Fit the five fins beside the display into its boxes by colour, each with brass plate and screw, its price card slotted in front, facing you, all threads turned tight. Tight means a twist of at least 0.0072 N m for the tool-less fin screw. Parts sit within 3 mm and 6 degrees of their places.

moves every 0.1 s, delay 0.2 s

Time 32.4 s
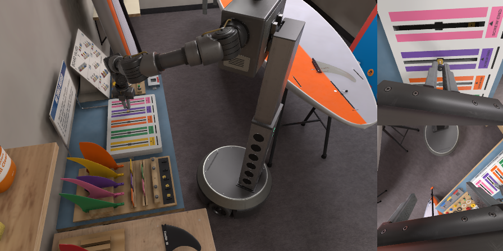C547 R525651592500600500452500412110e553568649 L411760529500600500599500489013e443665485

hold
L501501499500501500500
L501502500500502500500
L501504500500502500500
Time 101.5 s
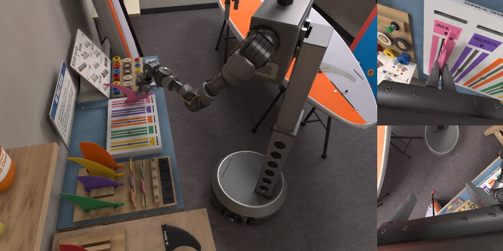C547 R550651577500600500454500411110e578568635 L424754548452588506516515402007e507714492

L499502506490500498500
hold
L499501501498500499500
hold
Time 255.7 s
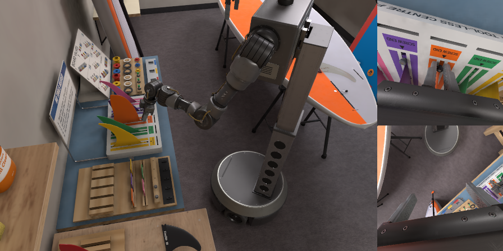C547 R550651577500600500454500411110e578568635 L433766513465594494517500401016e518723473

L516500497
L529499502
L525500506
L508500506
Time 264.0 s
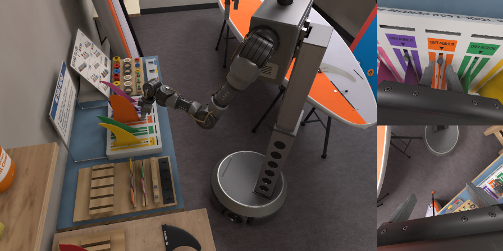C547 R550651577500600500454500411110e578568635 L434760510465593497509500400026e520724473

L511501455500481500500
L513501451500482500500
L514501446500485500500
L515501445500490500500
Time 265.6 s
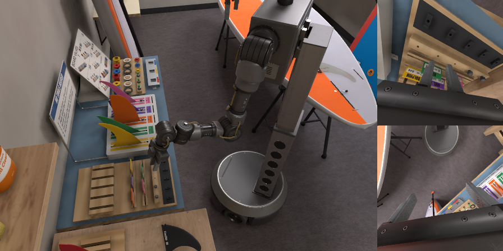C547 R550651577500600500454500411110e578568635 L456762428469594485544500410026e544731461

L508501465
L505500478
L502499490
hold
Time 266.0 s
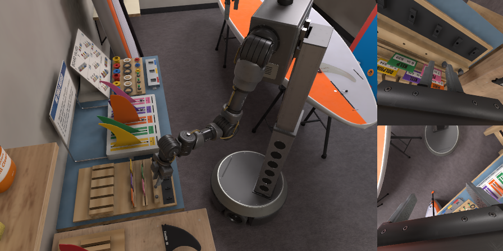C547 R550651577500600500454500411110e578568635 L460762410469594485544500410026e539730463

hold
L497505498
L494510496
L494512496
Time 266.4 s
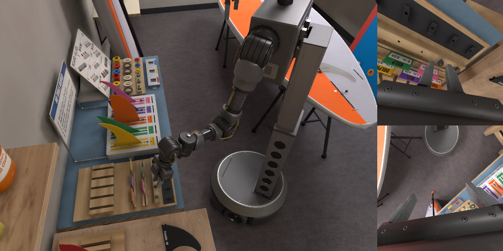C547 R550651577500600500454500411110e578568635 L460762409469594484544500410026e538730463

L494510497
hold
hold
hold
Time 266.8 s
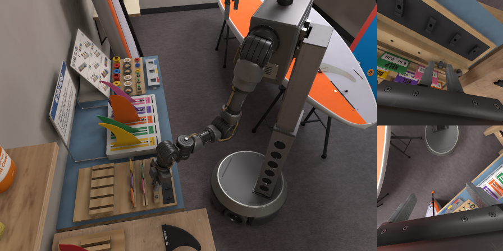C547 R550651577500600500454500411110e578568635 L458767407469594485544500410026e537729461

hold
hold
L500501500500500500474
hold
L500500500
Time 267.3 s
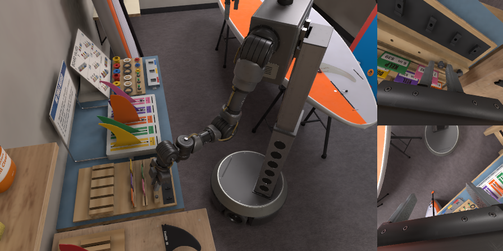C547 R550651577500600500454500411110e578568635 L458767407469594484544500410026e537729461

hold
hold
hold
L500489500
L500478501
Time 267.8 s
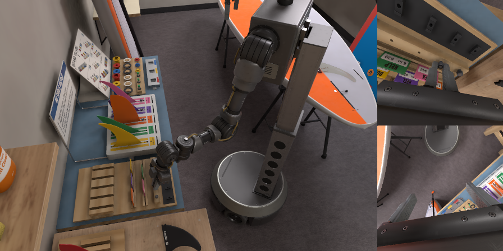C547 R550651577500600500454500411110e578568635 L458767407469594484544500410013e537729461

L497473509
L495475520
L491485536e503502506
L487495549e508503505
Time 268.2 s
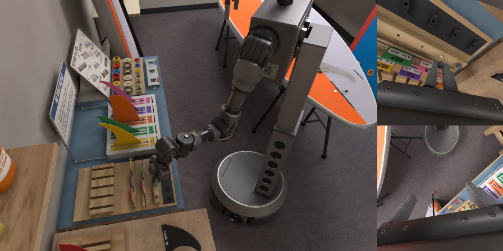C547 R550651577500600500454500411110e578568635 L458760408469594484544500410013e536729461

L485500556e511502501
L484501558501500501500e508501496
L484501558
L484501558
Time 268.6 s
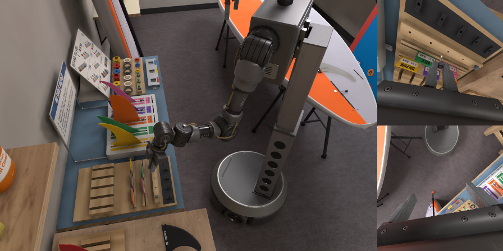C547 R550651577500600500454500411110e578568635 L453756426469594484544499410013e539730461

L485501558
L485501558
L484501558
L484501558
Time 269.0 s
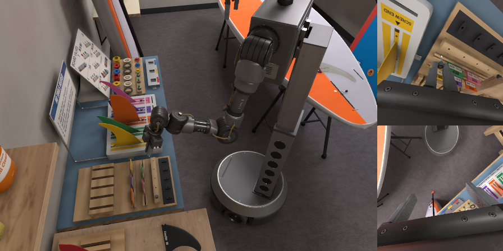C547 R550651577500600500454500411110e578568635 L447756449468593484544500410013e539729457

L484501558
L485501556
L486503548
L487505540
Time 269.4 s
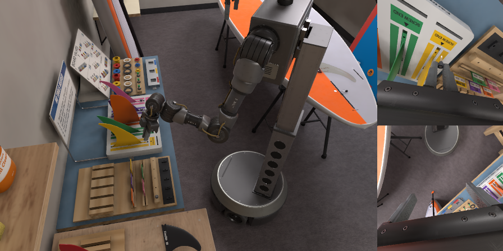C547 R550651577500600500454500411110e578568635 L441757473468593484544500410013e530727457

L490506529
L493505519
L497503510
hold
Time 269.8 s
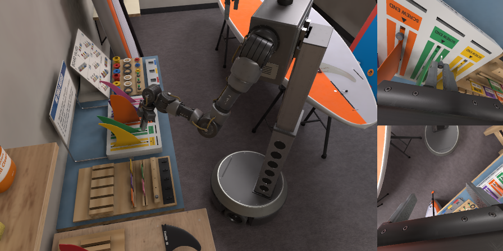C547 R550651577500600500454500411110e578568635 L436758489468593484544500410013e521724462

hold
hold
hold
L500501500500500499500
L500503500
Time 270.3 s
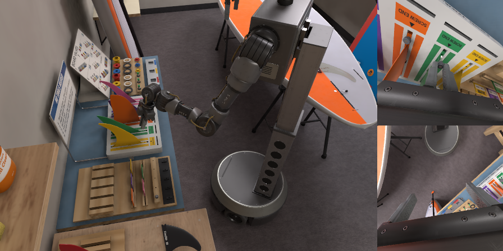C547 R550651577500600500454500411110e578568635 L436759492468593485544500410013e520723463

L500504500501500498500
L501505500
L501505500
L500506499499500500500
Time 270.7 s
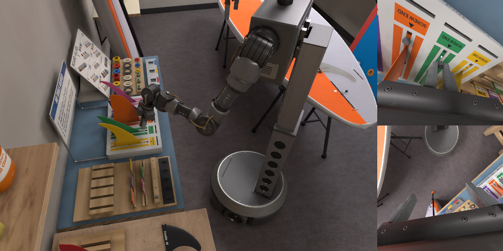C547 R550651577500600500454500411110e578568635 L436760492470594485544500410013e520723464

L499506499
L498506500499500500500
L499505500
L499504500
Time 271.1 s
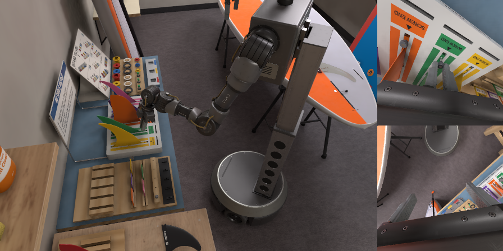C547 R550651577500600500454500411110e578568635 L436763492470594485544499410013e520723464

L500504500
L500504500
hold
L500501500
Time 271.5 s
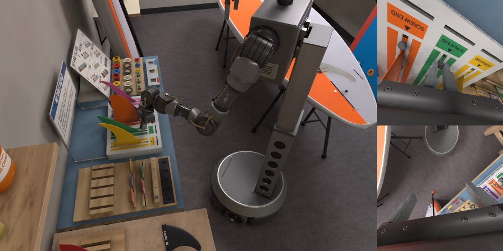C547 R550651577500600500454500411110e578568635 L435765492470594484544499410013e520723464

hold
hold
L500500500500508500500
L500500501500516500500
L500501501501520500500
